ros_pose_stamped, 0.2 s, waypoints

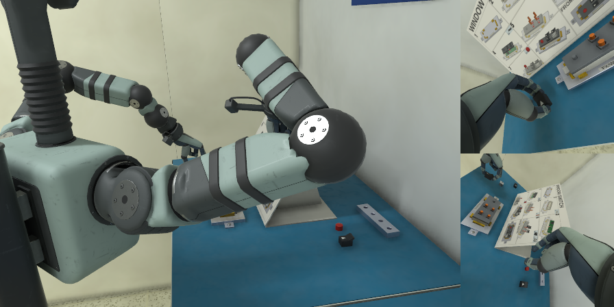R 399 -262 232, 1 0 -100, 94 33 1, 8, tips 12 25 105, 13 54 105, 5 36 62, -8 34 55. L 520 106 78, 0 0 -100, -89 46 0, 21, tips 13 -22 104, 20 -56 105, 5 -56 105, -8 -36 47. Base. Camera -273 -647 517, 74 57 -35, 59 -80 -6
right_pose: {position: {x: 0.3990, y: -0.2624, z: 0.2322}, orientation: {x: 0.577, y: 0.817, z: 0.004, w: 0.003}}
right_gripper: {position: 0.0080}
right_thumb: {thumb_x: 0.0124, thumb_y: 0.0245, thumb_z: 0.1049}
right_index: {index_x: 0.0130, index_y: 0.0539, index_z: 0.1053}
right_middle: {middle_x: 0.0051, middle_y: 0.0364, middle_z: 0.0619}
right_ring: {ring_x: -0.0082, ring_y: 0.0338, ring_z: 0.0551}
left_pose: {position: {x: 0.5201, y: 0.1057, z: 0.0777}, orientation: {x: 0.517, y: -0.856, z: -0.002, w: 0.000}}
left_gripper: {position: 0.0213}
left_thumb: {thumb_x: 0.0127, thumb_y: -0.0221, thumb_z: 0.1043}
left_index: {index_x: 0.0198, index_y: -0.0559, index_z: 0.1051}
left_middle: {middle_x: 0.0054, middle_y: -0.0561, middle_z: 0.1052}
left_ring: {ring_x: -0.0082, ring_y: -0.0355, ring_z: 0.0473}
base: {forward: 0.0000, left: 0.0000, turn_left: 0.000}

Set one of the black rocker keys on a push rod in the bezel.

right_pose: {position: {x: 0.3992, y: -0.2626, z: 0.2322}, orientation: {x: 0.577, y: 0.817, z: 0.005, w: 0.003}}
right_gripper: {position: 0.0078}
right_thumb: {thumb_x: 0.0126, thumb_y: 0.0246, thumb_z: 0.1049}
right_index: {index_x: 0.0129, index_y: 0.0536, index_z: 0.1053}
right_middle: {middle_x: 0.0051, middle_y: 0.0365, middle_z: 0.0621}
right_ring: {ring_x: -0.0082, ring_y: 0.0337, ring_z: 0.0549}
left_pose: {position: {x: 0.5140, y: 0.0891, z: 0.0780}, orientation: {x: 0.445, y: -0.896, z: 0.002, w: 0.003}}
left_gripper: {position: 0.0066}
left_thumb: {thumb_x: 0.0136, thumb_y: -0.0367, thumb_z: 0.1001}
left_index: {index_x: 0.0188, index_y: -0.0480, index_z: 0.1030}
left_middle: {middle_x: 0.0051, middle_y: -0.0492, middle_z: 0.1030}
left_ring: {ring_x: -0.0082, ring_y: -0.0356, ring_z: 0.0474}
base: {forward: 0.0000, left: 0.0001, turn_left: 0.000}
